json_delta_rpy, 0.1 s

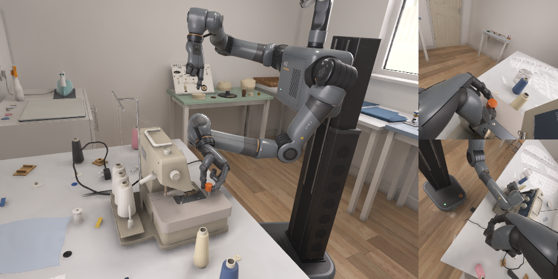R 521 -89 1123, 22 -52 -83, -16 82 -55, 0, tips 35 77 95, 30 110 121, 6 40 65, -13 38 60. L 491 367 873, 37 67 -64, 92 -37 15, 5, tips 17 -31 123, 25 -62 125, 6 -45 64, -14 -43 56. Base. Camera 605 1051 1312, -14 -91 -38, -99 12 6

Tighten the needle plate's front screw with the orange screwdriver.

{"left": {"position": {"x": 7.8, "y": 0.4, "z": -1.5}, "rotation": {"roll": 0.3, "pitch": -0.2, "yaw": 0.0}, "grip": 0.00}}
